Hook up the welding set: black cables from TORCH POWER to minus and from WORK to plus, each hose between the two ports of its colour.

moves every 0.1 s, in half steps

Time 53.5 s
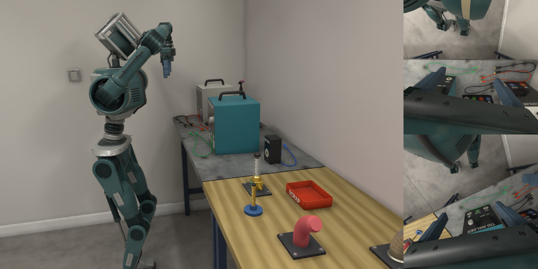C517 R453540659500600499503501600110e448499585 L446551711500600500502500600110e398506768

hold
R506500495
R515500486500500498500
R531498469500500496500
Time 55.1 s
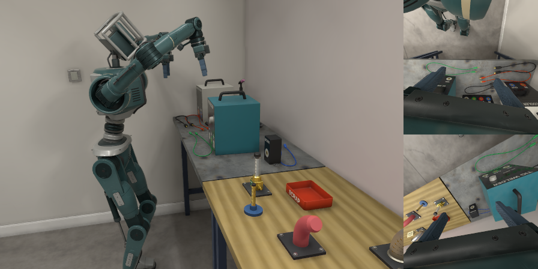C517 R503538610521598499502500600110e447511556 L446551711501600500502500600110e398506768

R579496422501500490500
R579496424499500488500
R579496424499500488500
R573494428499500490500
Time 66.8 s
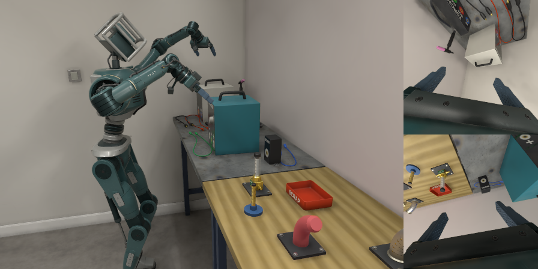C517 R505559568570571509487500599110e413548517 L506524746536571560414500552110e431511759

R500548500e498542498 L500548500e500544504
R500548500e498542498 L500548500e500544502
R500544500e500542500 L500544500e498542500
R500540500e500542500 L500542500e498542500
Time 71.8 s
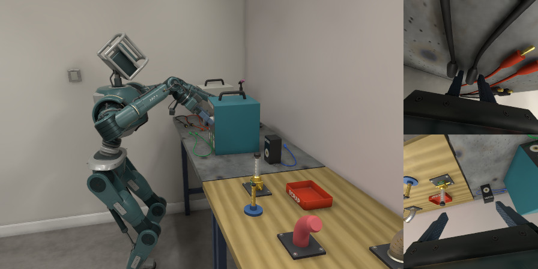C517 R505581567570571509487500599110e413570517 L505644772467580550417500445033e454570757

hold
L500502500
L500500500500500500467
L500500500
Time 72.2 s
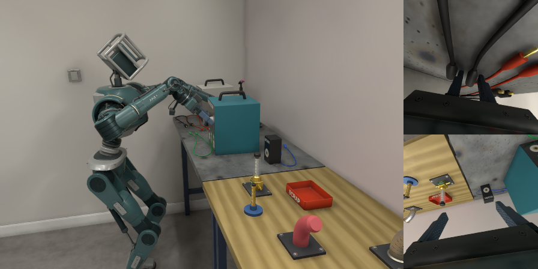C517 R505581567570571509487500599110e413570517 L505645772467580550417500445033e454571757

L500500500
hold
hold
hold
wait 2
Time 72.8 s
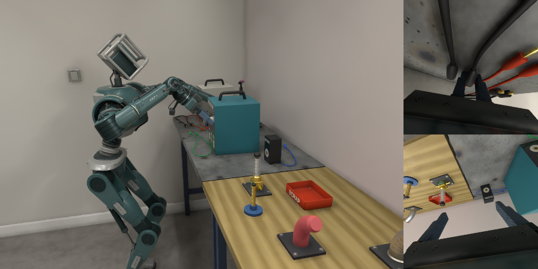C517 R505581567570571509487500599110e413570517 L505645772467580550417500445020e454571757

R505496512502500502460 L502488498
R511490525502500502460 L502472496
R521482548504500502460 L503446492500502500500
R529474569506500501460 L505424487498504500500
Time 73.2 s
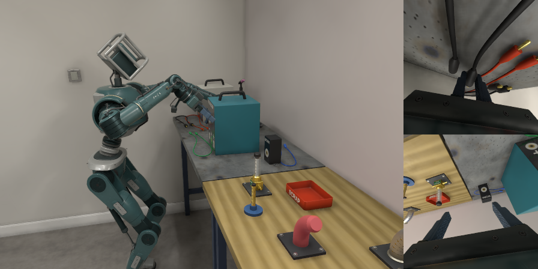C517 R507579573569571511487498599091e418568519 L505638771467580550416500445020e453568758

R537466585506500501465 L504410480496508500500
R539462593506500501500e581458550 L499404472496514498500
R540462595506502501500 L496402464494520499500
R540462597508500501500 L494402458490526499500
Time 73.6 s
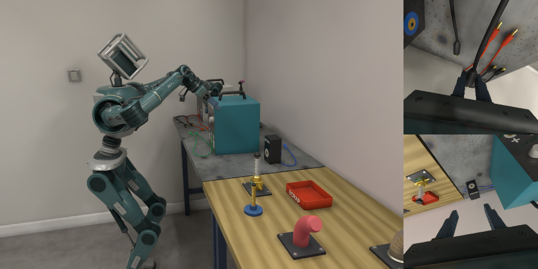C517 R516571592568572514487493599056e436560530 L505618765474582551411500454020e449559760

R540464597508500503500 L491404455488528497500
R540464597508500503500 L491404453490528497500e473456507
R540462597508500501500 L493404452490530497500e478456500
R540464595508500501500 L493404452490530497500e480458496
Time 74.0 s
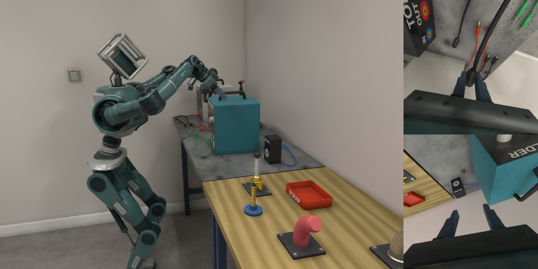C517 R524563613567572518488487598056e450553545 L504597755486586548403499474020e443550762

R540468595508500501500 L491408451490530497500e479450490
R540472597508500501500 L491416447490530497500e481452488
R540478599508500501500 L487440435492532499500e485462487
R538490603508500501500 L482470423494534499500e487466487
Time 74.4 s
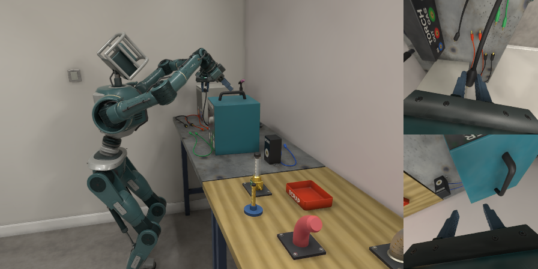C517 R533557635565573522488481597056e459547565 L501579743499590544400500498020e439541760

R538500603508500501500 L478506416496532500500e493476489
R538506601508500501500 L473530408498532500500e503490490
R535510591508498501500 L473544406498530500500e513498487
R530516579506498499500 L473548406498530500500e520498482
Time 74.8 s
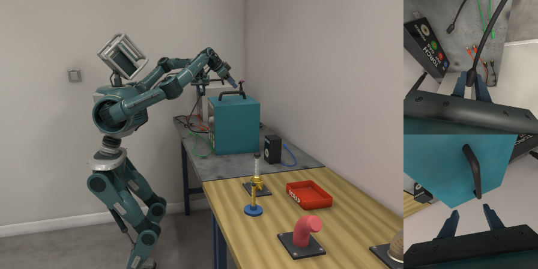C517 R541558656564573526488475596056e464547586 L496584724510590542402500522020e439537757

R522528556506500499500 L473550406500530500500e526498475
R514540535 L473550408500532500500e529498469
R507548513 L475550406498532500500e530496463
R502548504 L475548406498530500500
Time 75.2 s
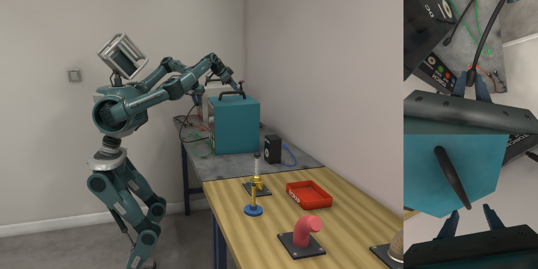C517 R544566665564572528488473596056e466550593 L490595704519590538410500545020e445536750

R500536498 L473548406500530500500
R500522500 L472548404500532500500
R500512500 L473548406500532502500
L475548406500530500500
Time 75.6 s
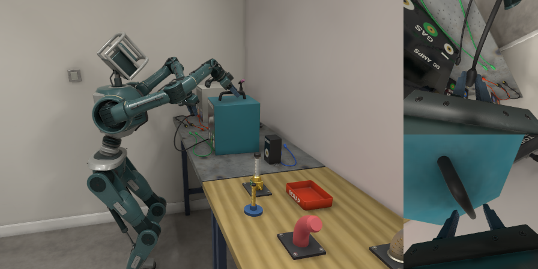C517 R544572665564572528488473595056e467554591 L484606683527590533423499564020e454536737

L475548406498530500500
L477548408498532500500
L487548413500534500500
L500546418500536500500
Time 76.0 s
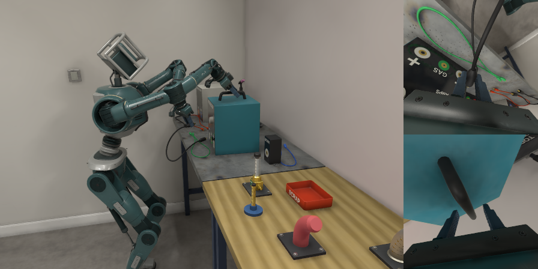C517 R544572665564572528488473596056e467554591 L479616663534590526441500581020e462540720

L511544427498538502500
L520542436498538502500
L526540443498538502500
L533536446498536502500
